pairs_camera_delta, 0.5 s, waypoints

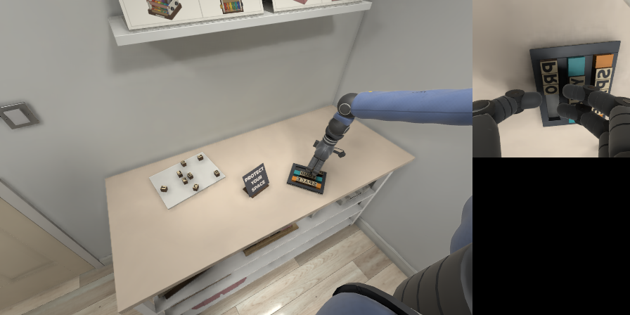R 373 52 1040, -14 68 72, -53 56 -63, 25, tips 0 -25 158, 15 25 160, -15 19 159. Camera 811, 0 -71 -70

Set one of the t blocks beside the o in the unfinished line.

position x=-56 y=-47 z=-31 rotation rx=-0.3 ry=+0.1 rz=-0.1 grip=-1 thumb thumb_x=+0 thumb_y=+0 thumb_z=+0 index index_x=+0 index_y=-3 index_z=+0 middle middle_x=+0 middle_y=+3 middle_z=+1
